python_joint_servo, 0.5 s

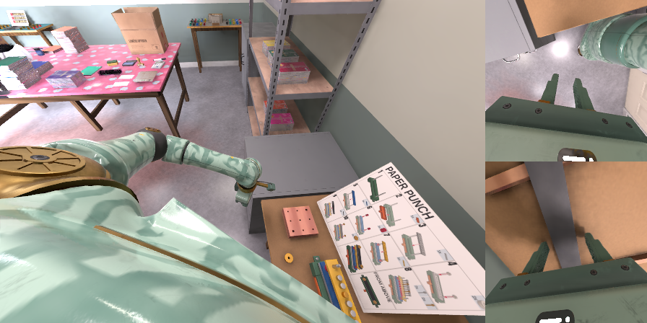R joints 1 41 9 37 68 -67 -61, 200 -631 27, 0 0 -100, -56 83 0, 70. L joints 47 41 -87 104 77 -88 14, 332 180 160, 0 0 -100, -99 -17 0, 30. Torso joints 618. Base. Camera 77 40 788, 53 33 -78, 53 -85 0
right.servo_j([0.013, 0.715, 0.160, 0.639, 1.193, -1.176, -1.063])
right.gripper.move(0.070)
left.servo_j([0.818, 0.715, -1.515, 1.818, 1.345, -1.540, 0.237])
left.gripper.move(0.030)
torso.move(0.618)
base.move(0.000, 0.000, 0.000)

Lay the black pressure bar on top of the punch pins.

right.servo_j([0.009, 0.715, 0.167, 0.639, 1.204, -1.175, -1.075])
right.gripper.move(0.030)
